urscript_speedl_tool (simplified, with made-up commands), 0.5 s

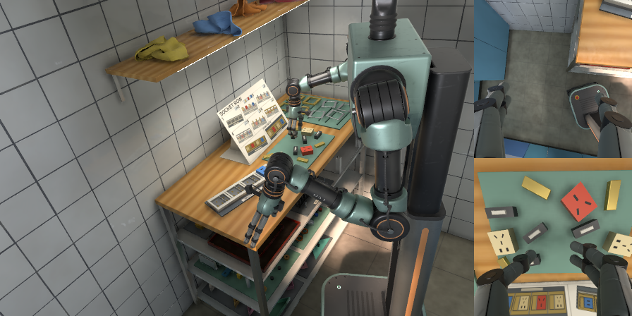R 162 924 1536, 0 100 0, -56 0 -83, 52, tips 0 -35 145, 12 34 146, -12 34 146. L -41 795 779, -29 96 6, 54 11 83, 126, tips 0 75 145, 12 -74 147, -12 -74 147. Base. Camera 1011, -9 56 82, 99 15 0

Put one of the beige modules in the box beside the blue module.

right: speedl(in_tool([0.015, -0.191, 0.036, 0.00, 0.00, -0.19]), a=5)
right: rq_move(148)
right: set_thumb([0.000, 0.000, 0.000])
right: set_index([0.000, 0.000, 0.000])
right: set_middle([0.000, 0.000, 0.000])
left: speedl(in_tool([0.001, 0.000, 0.000, 0.00, 0.00, 0.00]), a=5)
left: rq_move(0)
left: set_thumb([0.000, 0.000, 0.000])
left: set_index([0.000, 0.000, 0.000])
left: set_middle([0.000, 0.000, 0.000])
set_base([0.000, 0.000, 0.000])
